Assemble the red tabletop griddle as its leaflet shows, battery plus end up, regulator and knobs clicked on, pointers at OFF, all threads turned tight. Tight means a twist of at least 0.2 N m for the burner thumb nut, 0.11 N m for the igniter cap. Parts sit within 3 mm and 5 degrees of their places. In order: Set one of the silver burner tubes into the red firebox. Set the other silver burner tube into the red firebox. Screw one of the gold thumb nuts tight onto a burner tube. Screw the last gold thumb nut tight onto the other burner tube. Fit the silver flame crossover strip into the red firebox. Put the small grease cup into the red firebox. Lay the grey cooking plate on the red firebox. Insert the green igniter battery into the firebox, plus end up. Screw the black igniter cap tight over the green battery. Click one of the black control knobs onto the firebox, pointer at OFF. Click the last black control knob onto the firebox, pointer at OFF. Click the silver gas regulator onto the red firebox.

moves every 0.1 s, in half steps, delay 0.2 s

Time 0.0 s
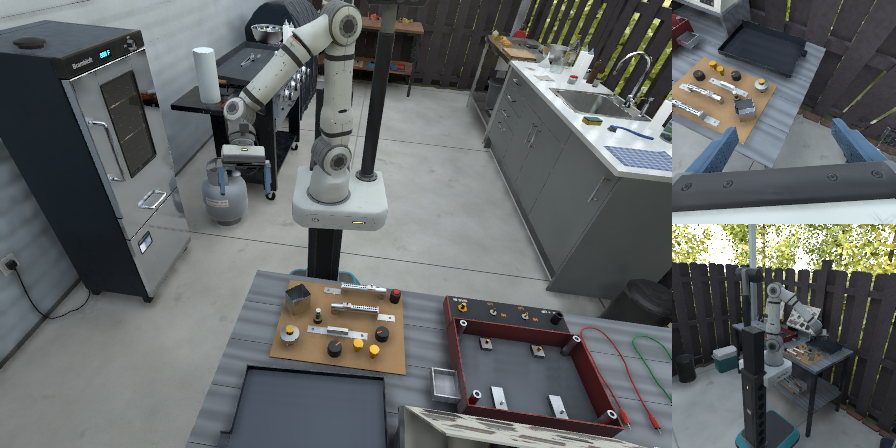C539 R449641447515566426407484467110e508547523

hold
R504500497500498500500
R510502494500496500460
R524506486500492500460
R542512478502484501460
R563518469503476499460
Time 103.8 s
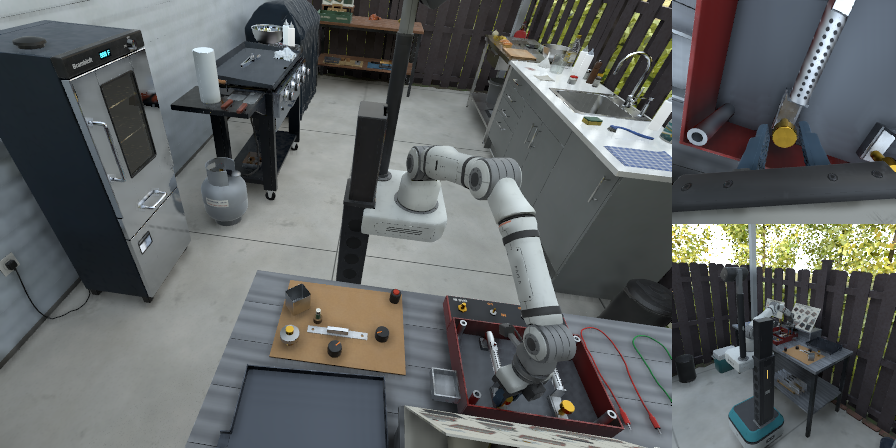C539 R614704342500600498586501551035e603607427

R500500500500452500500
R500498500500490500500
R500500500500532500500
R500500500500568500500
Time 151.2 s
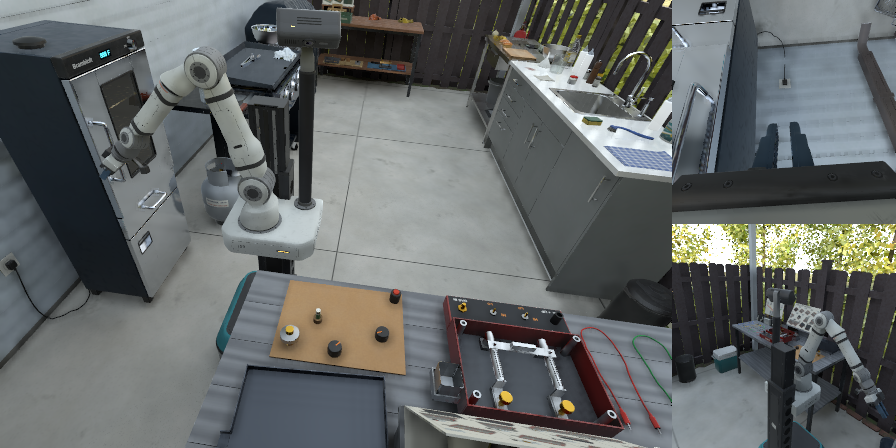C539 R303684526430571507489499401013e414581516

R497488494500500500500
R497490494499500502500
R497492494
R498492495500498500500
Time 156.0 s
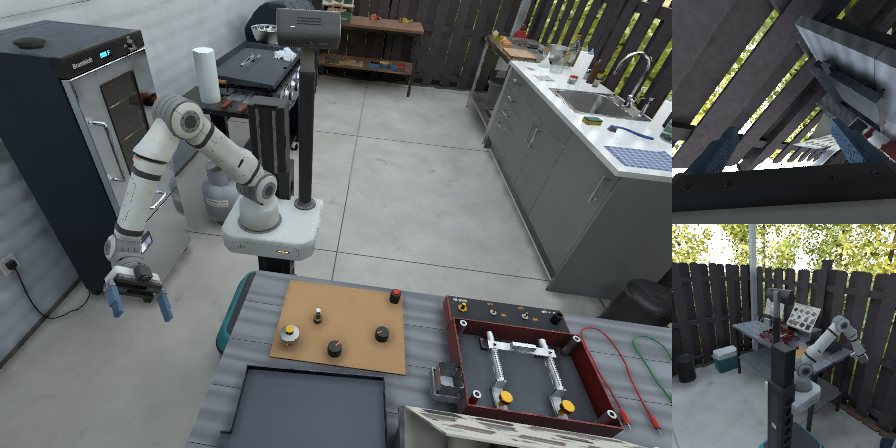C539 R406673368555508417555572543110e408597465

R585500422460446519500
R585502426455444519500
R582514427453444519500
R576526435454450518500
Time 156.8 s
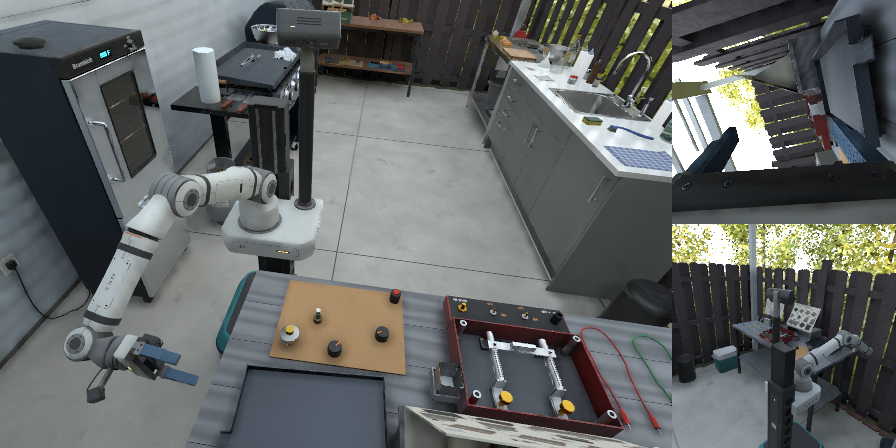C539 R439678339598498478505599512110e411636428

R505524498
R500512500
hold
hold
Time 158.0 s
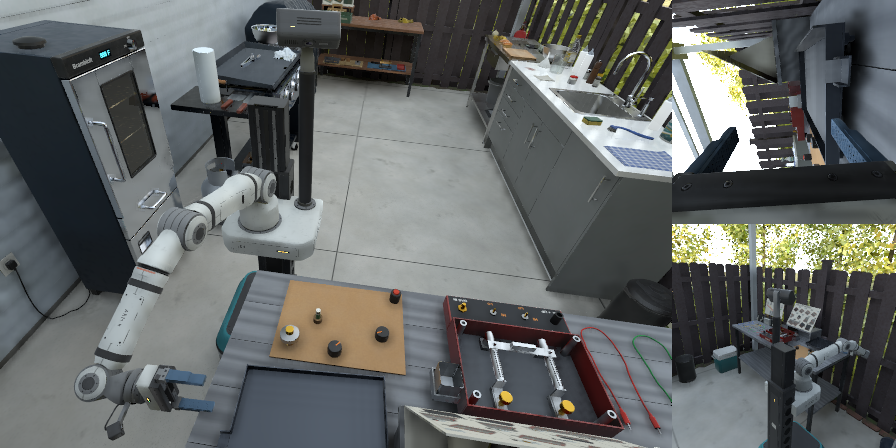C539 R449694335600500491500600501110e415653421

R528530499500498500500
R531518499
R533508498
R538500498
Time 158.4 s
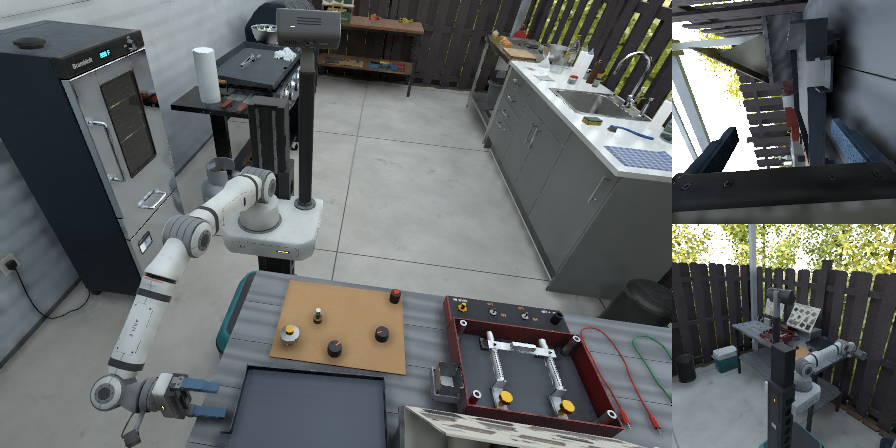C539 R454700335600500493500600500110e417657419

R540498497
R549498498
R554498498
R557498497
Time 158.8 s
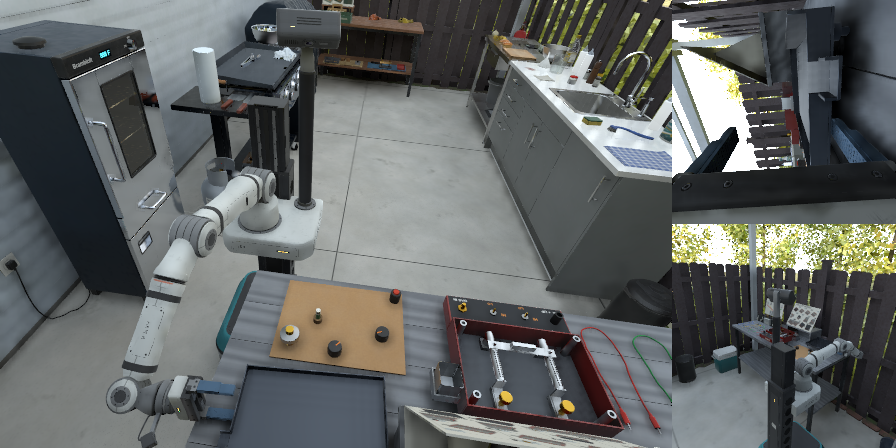C539 R464700335600500493500600500110e423655418

R555500496
R546500496
R535500499
R523500499
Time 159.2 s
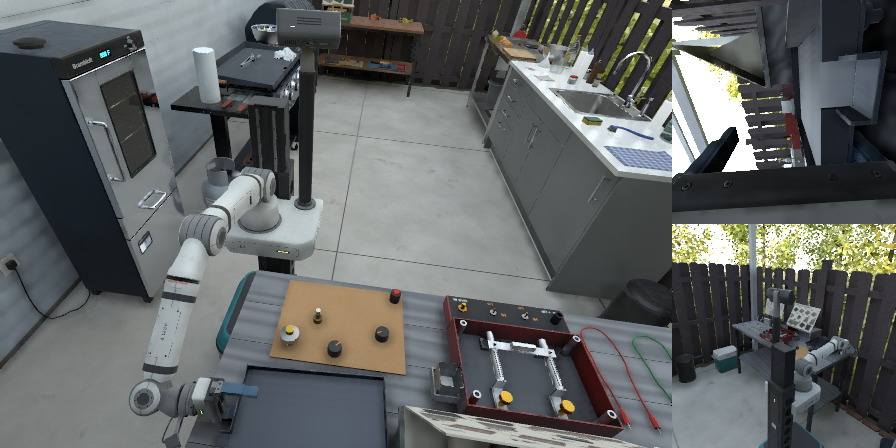C539 R475700334600500493500600500110e428653417

R516500500
hold
hold
R500498500
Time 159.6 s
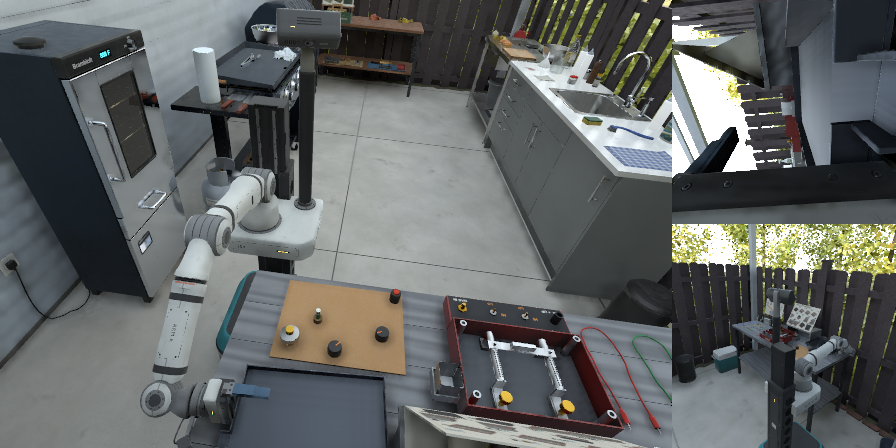C539 R479700334600500493500600500110e431653417

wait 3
R500500500500498500460
R500500500500498500460
R499500502500500500460
R499498502500500500460
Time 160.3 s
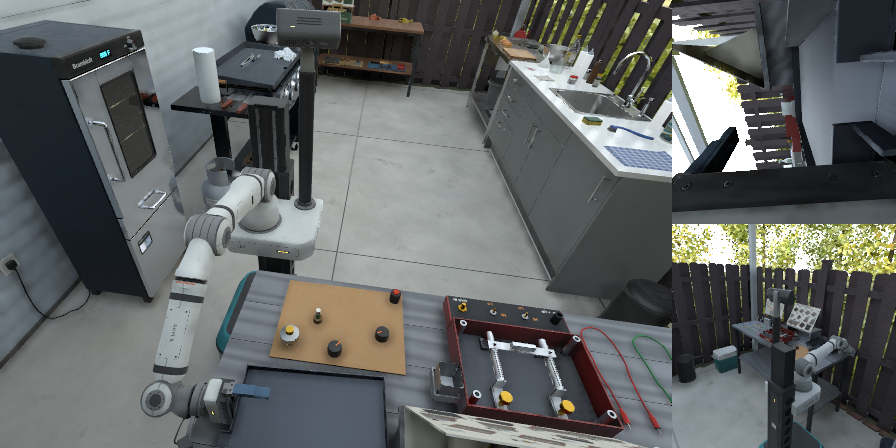C539 R479700333600500494500600500110e431653417

R499492502500500500460
R499488502498500499460
R499490502498500499460
R497492501500500500460
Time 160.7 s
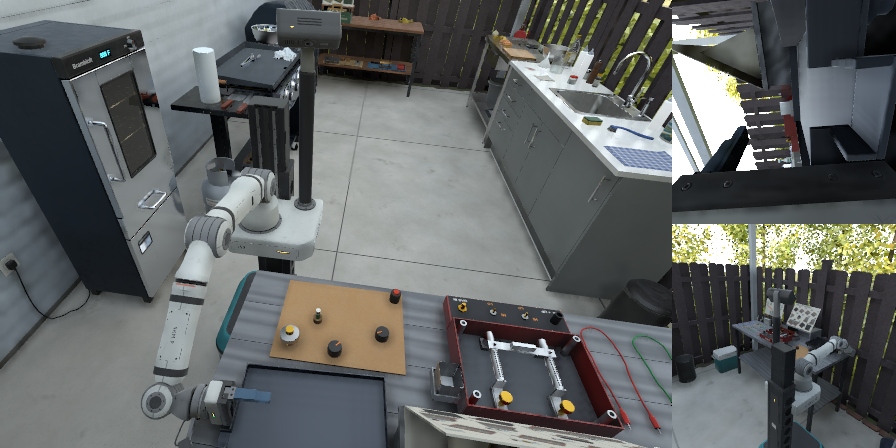C539 R480701333600500493500600500076e431653417

R496492503500500500460
R496492503499500497460
R499492502499500497460
R499494502499500497464
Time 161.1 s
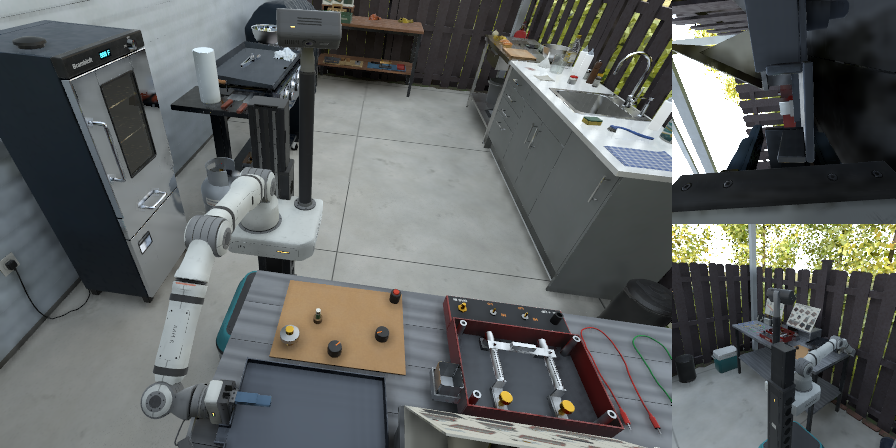C539 R479701333600501494499600500040e431653417

R499490502499500497500
hold
R500488504498500495500
R500490504499500497500
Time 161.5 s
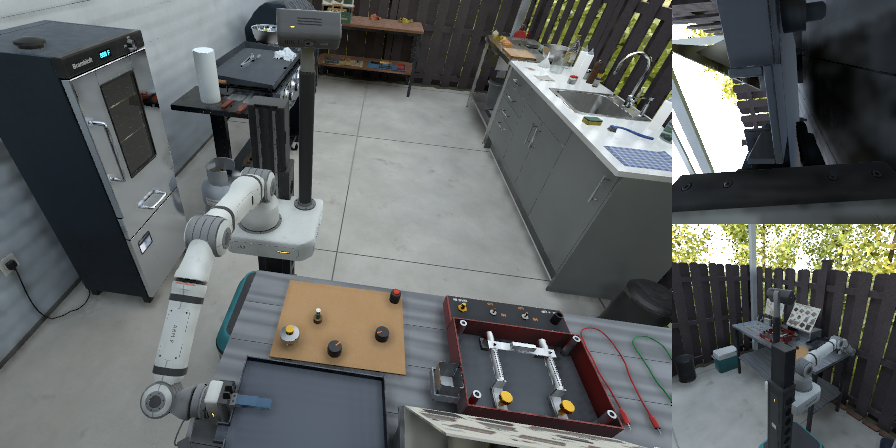C539 R479702333600504494496600500028e431653417

R500490504500500500500
R501488503500500500500
hold
hold
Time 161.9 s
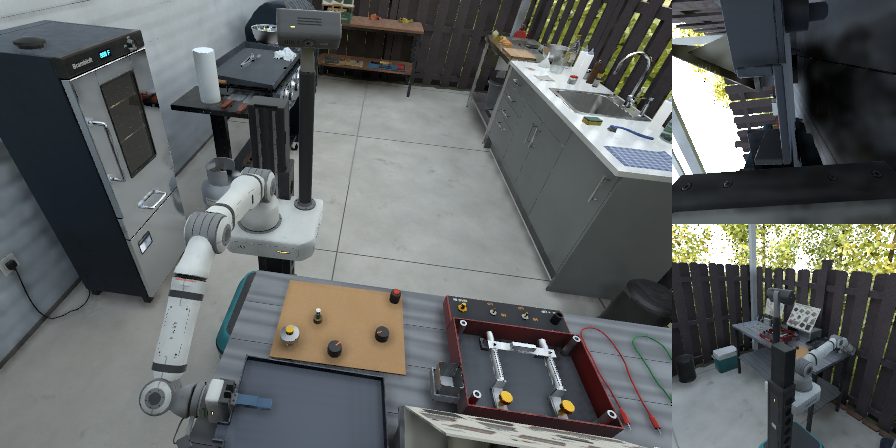C539 R479702333599510494490599500023e431650418

R500490504499500490500
hold
hold
R499488502
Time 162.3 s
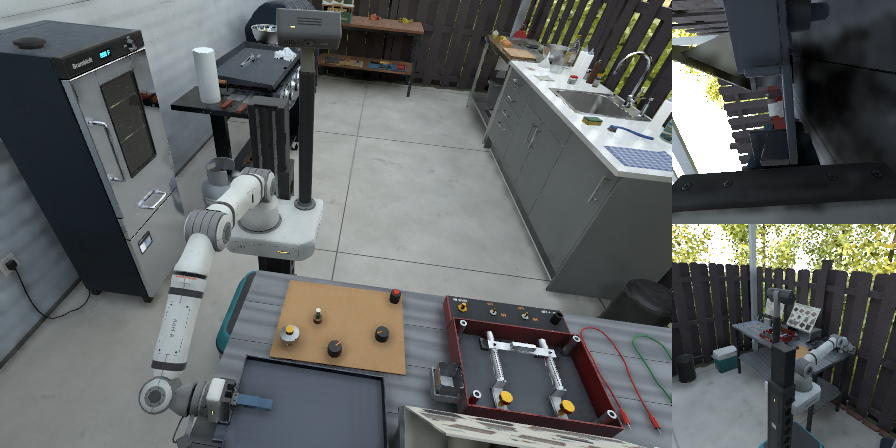C539 R479702333599513493487599500021e431649418

hold
hold
R500484504499500486500
R500478504499500481500
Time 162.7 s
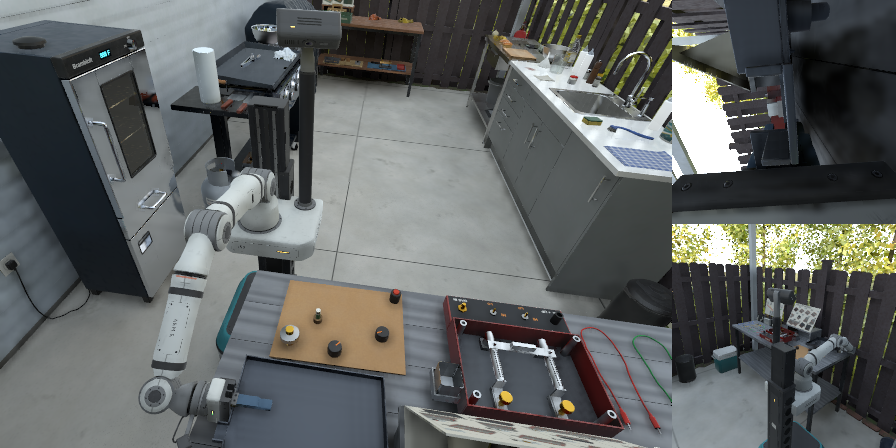C539 R479702333599513494487599501021e431649418

R498466503497500477500
R496454503497500473500
R492438502496500470500
R489420503495500472500
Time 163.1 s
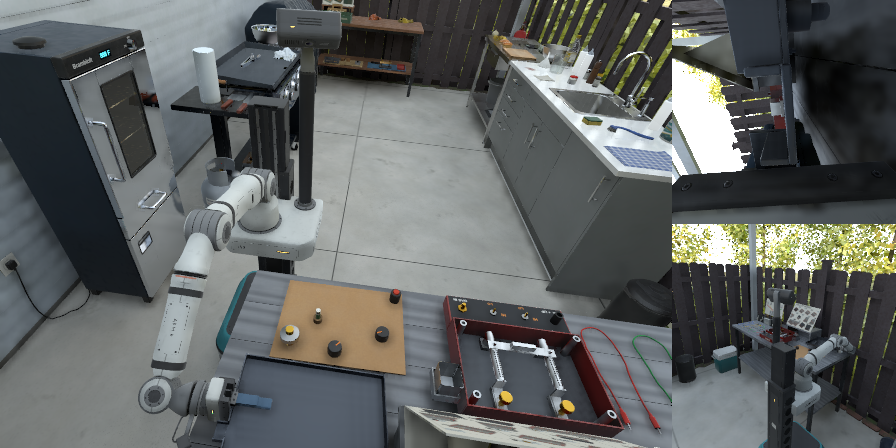C539 R479700333599510494490599501022e431649418

R487410507498500476500
R486406513496500475500
R486408522
R487410532
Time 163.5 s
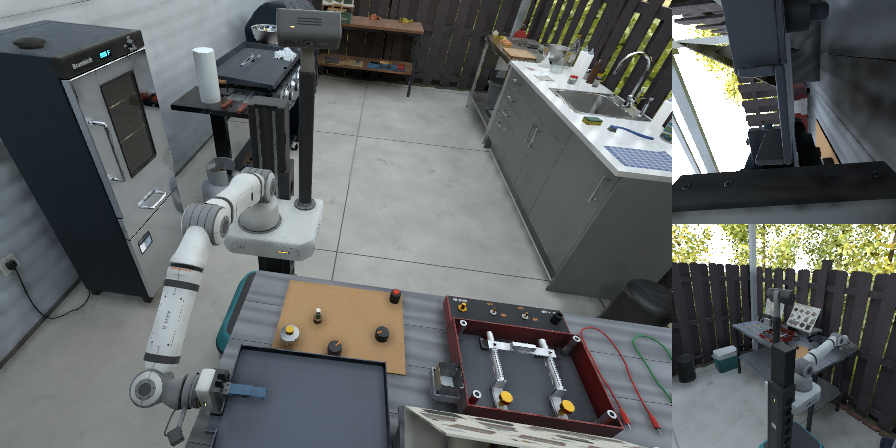C539 R477685334600500494501600500024e430642421

R492416548
R498426561497500485500
R504440571
R509452578
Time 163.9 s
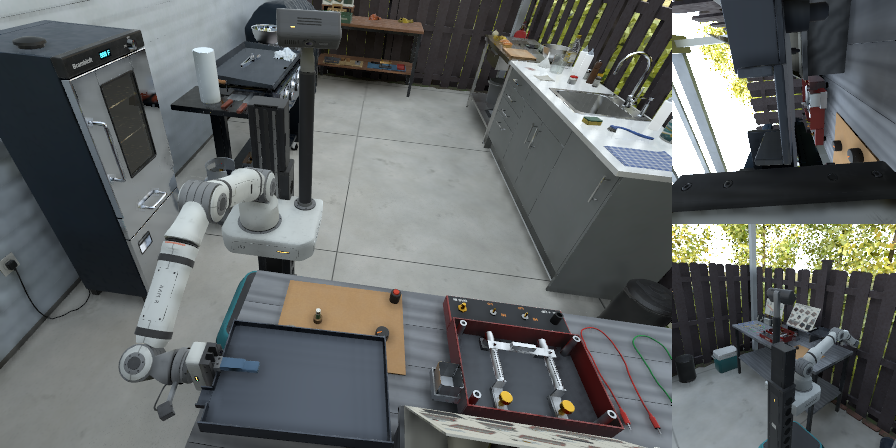C539 R474671340600498493502600499025e429630426

R520466580
R531476575
R548484561
R563486547
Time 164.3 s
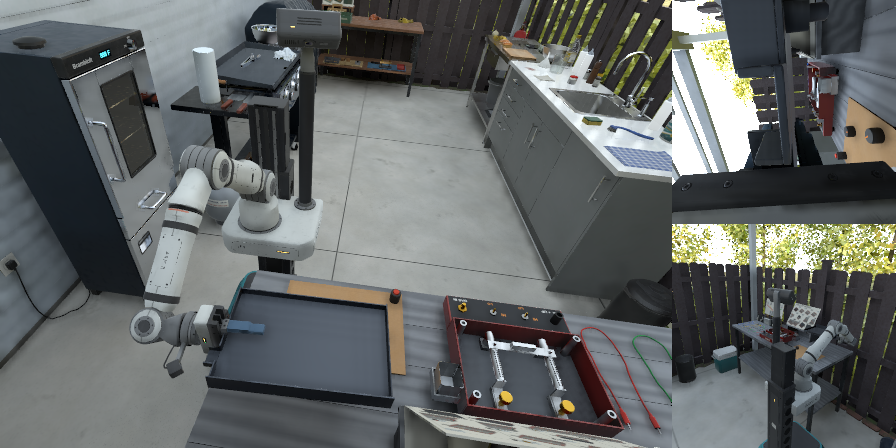C539 R476662355600497492503600499025e431613437

R582490530
R596490517499500486500
R604490507
R608486503
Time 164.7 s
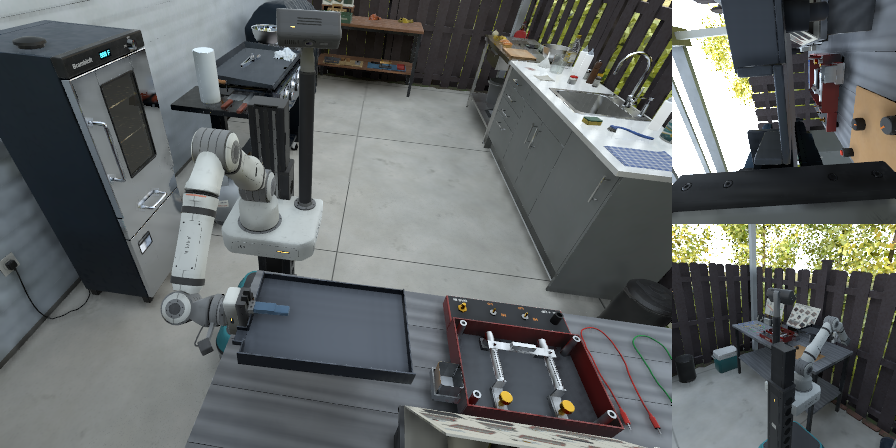C539 R489662365600497492503600499025e437606443

R609488501496498486500
R610488500
R609488501
R611488502497498485500
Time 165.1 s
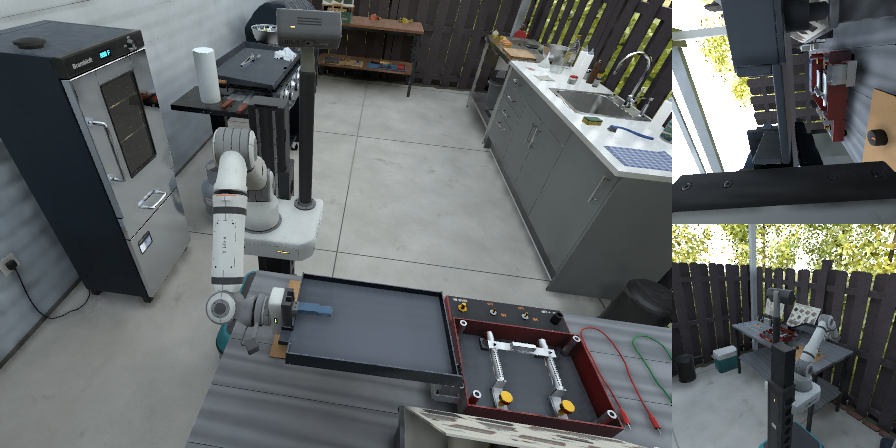C539 R513662365600498490502600499025e449605444

R609488501
R609486501497500485500
R609486501
R610486500
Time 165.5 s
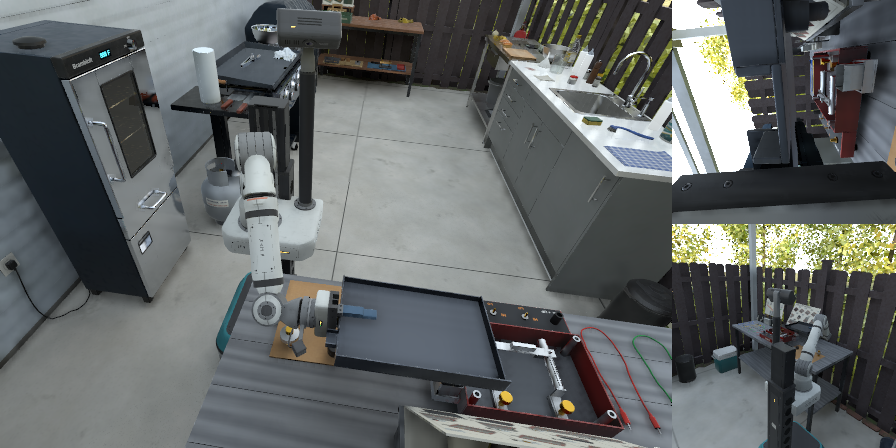C539 R540662365599498489502600499026e464608443

R610486500496498486500
R610484500496500486500
R611484502
R611484502
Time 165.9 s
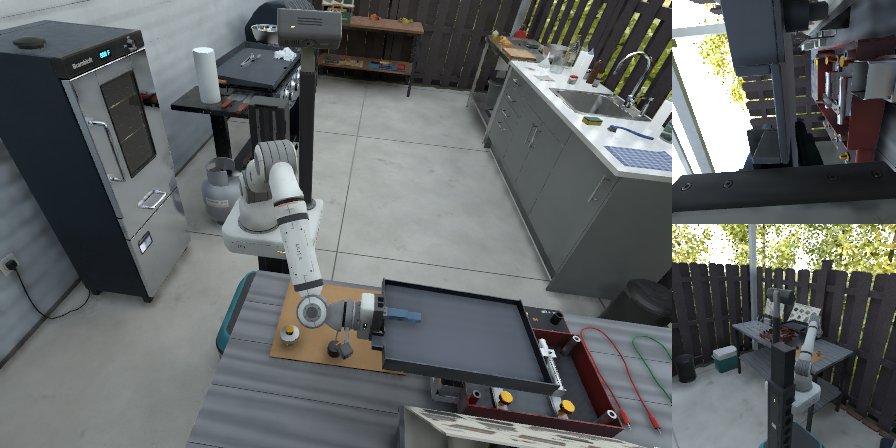C539 R564663364599498488502600499026e476614443

R610488500495500484500
R608488499
R604490503
R594490504497498485500
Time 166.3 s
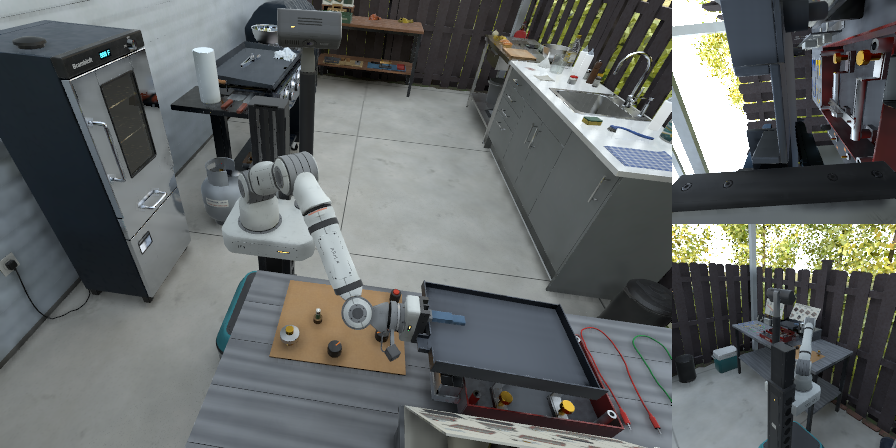C539 R586663364599498487502600499026e486620442

R576490504
R560488504
R539486504495500484500
R523484504
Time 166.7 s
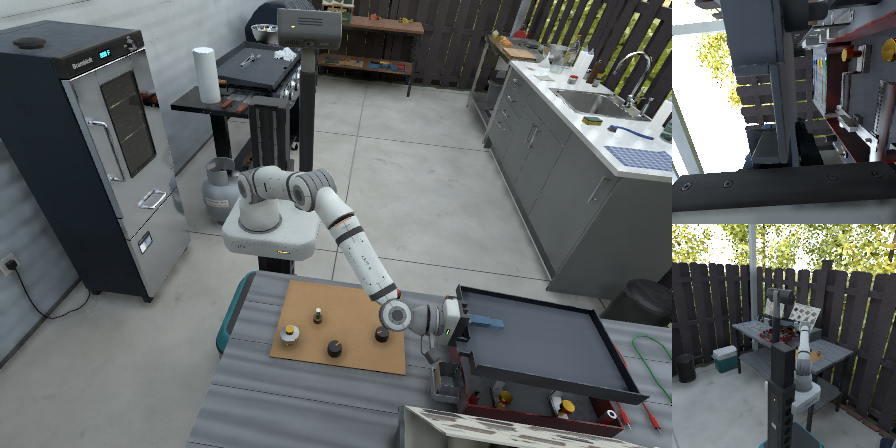C539 R607665363599498487502600500026e497632441

R508482502
hold
hold
hold
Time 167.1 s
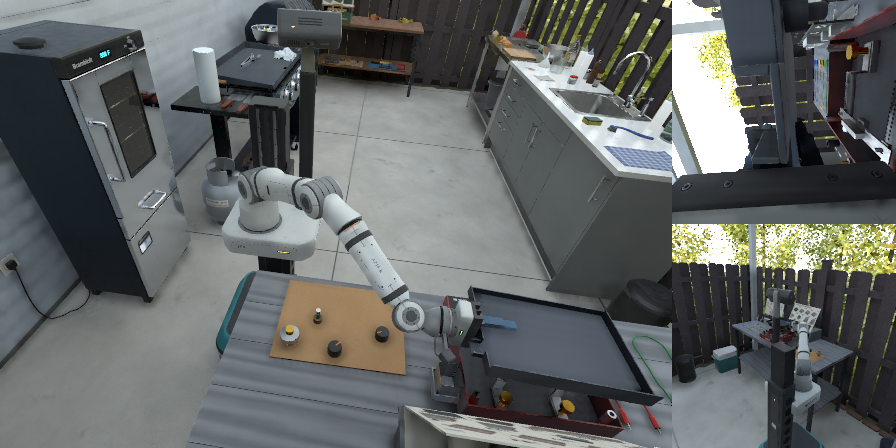C539 R613666364599497486502600500026e500636441

hold
R498478503
R500476504
R500476504496500482500
R498480503496498479500
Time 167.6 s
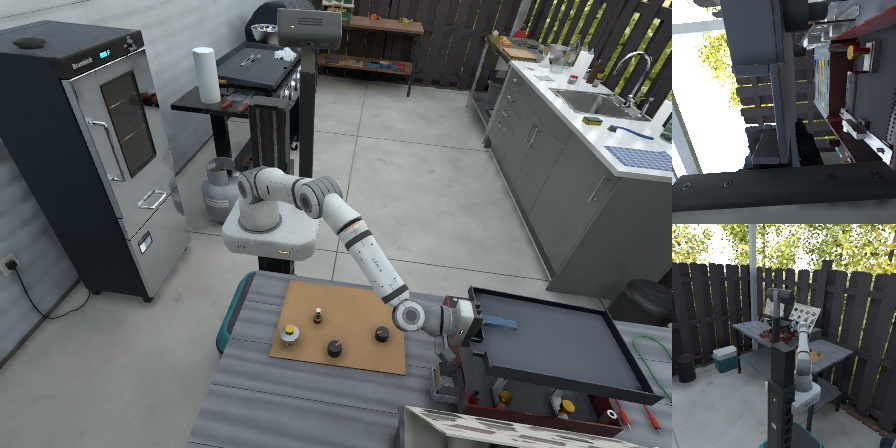C539 R613665364599498486502600499026e500636441

hold
hold
R498484503496502486500
R500484504
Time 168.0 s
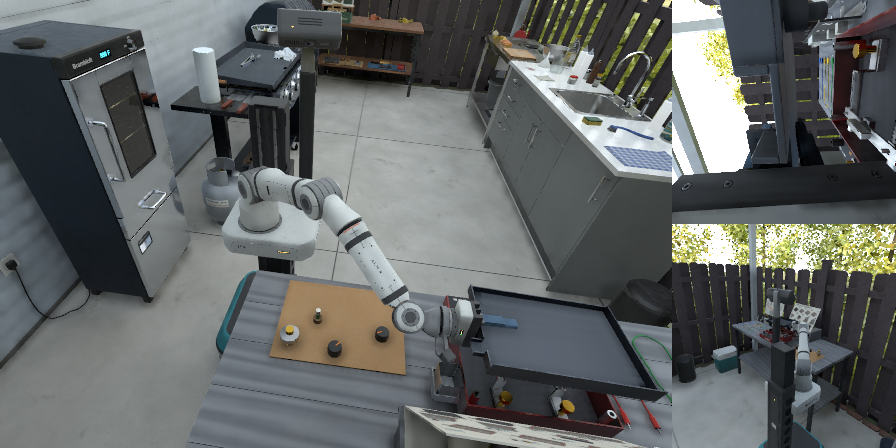C539 R613665364599495487505600499027e500637441

R500488504
R499496502
R499498502
R501502503498500487500
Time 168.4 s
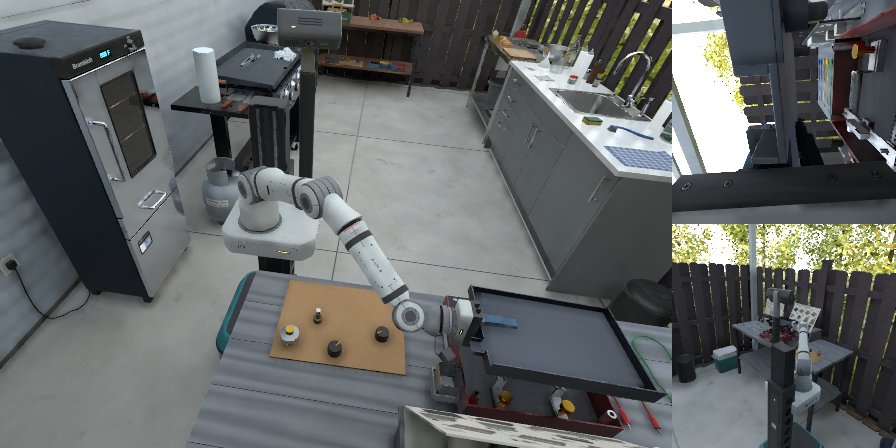C539 R613665364599495487505600499027e500637441

R500506504
R498510503
R499510502496500486500
R499512502497500489500
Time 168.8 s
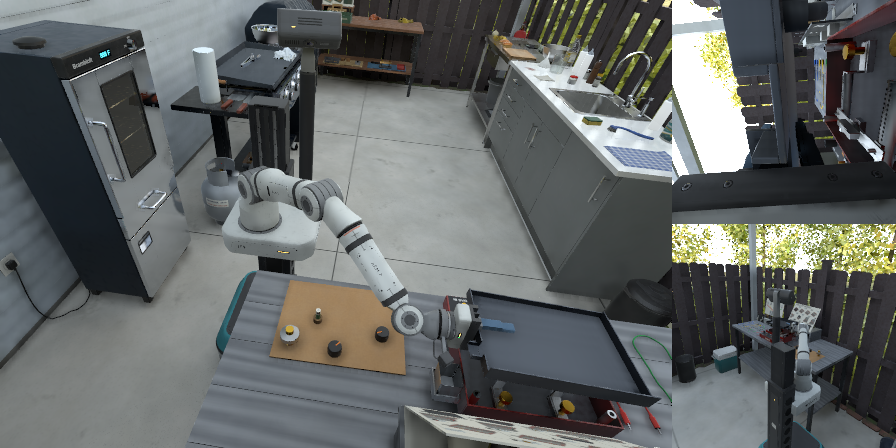C539 R613669364599496486504600499027e501638441

R501512503497498489500
R499508502498498487500
R499504502
R498500503
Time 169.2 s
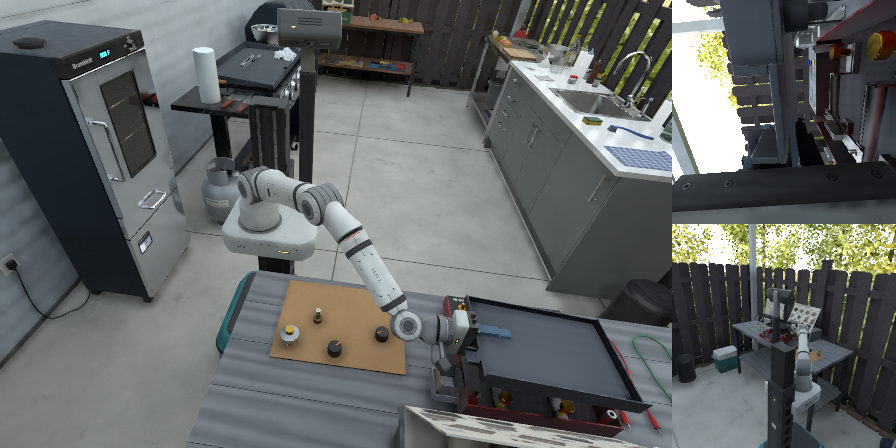C539 R613676364599498487502600500027e501641440

R500496504496500486500
R499490502
hold
hold
